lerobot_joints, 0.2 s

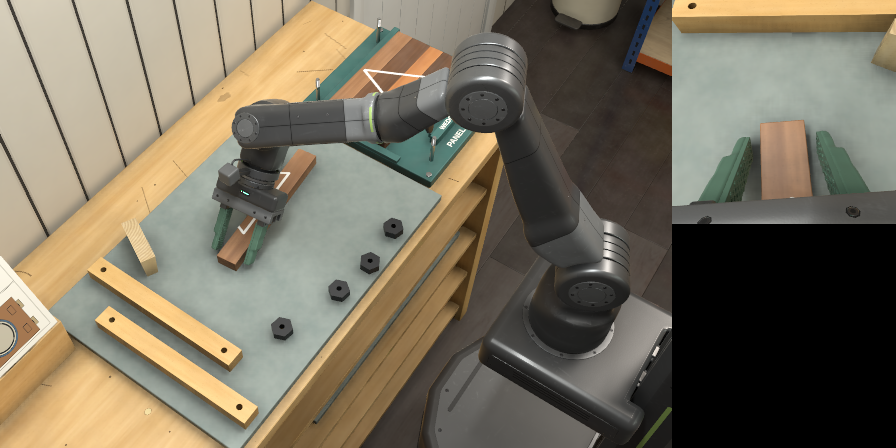R joints -24 38 69 42 66 -88, 563 318 36, -7 64 -77, 99 11 0, 53. Torso joints 305. Base. Camera -26 854 1175, 34 -48 -81, -82 -58 0
{"j1.pos": -23.8, "j2.pos": 38.3, "j3.pos": 68.8, "j4.pos": 42.1, "j5.pos": 65.6, "j6.pos": -88.4, "grip.pos": 48, "t1.pos": 305.5, "forward.pos": 0.0, "left.pos": 0.0, "turn_left.pos": 0.0}

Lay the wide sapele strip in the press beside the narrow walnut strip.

{"j1.pos": -23.8, "j2.pos": 38.3, "j3.pos": 68.8, "j4.pos": 42.1, "j5.pos": 65.7, "j6.pos": -88.3, "grip.pos": 23, "t1.pos": 305.5, "forward.pos": 0.0, "left.pos": 0.0, "turn_left.pos": 0.0}
